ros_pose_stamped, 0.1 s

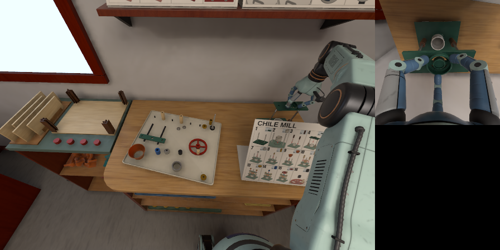R 619 -280 203, 6 2 -100, 45 89 5, 49, tips 0 -29 146, 30 18 146, -29 18 147. Base. Camera 47 214 701, 63 3 -77, 5 -100 0
pose: {position: {x: 0.6187, y: -0.2796, z: 0.2030}, orientation: {x: 0.233, y: 0.972, z: 0.017, w: 0.027}}
gripper: {position: 0.0489}
thumb: {thumb_x: 0.0000, thumb_y: -0.0285, thumb_z: 0.1458}
index: {index_x: 0.0296, index_y: 0.0184, index_z: 0.1465}
middle: {middle_x: -0.0289, middle_y: 0.0178, middle_z: 0.1466}
base: {forward: 0.0000, left: 0.0000, turn_left: 0.000}

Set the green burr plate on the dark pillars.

pose: {position: {x: 0.6172, y: -0.2796, z: 0.1980}, orientation: {x: 0.229, y: 0.973, z: 0.022, w: 0.030}}
gripper: {position: 0.0338}
thumb: {thumb_x: 0.0000, thumb_y: -0.0155, thumb_z: 0.1408}
index: {index_x: 0.0038, index_y: 0.0082, index_z: 0.1355}
middle: {middle_x: -0.0029, middle_y: 0.0078, middle_z: 0.1356}
base: {forward: 0.0000, left: 0.0001, turn_left: 0.000}
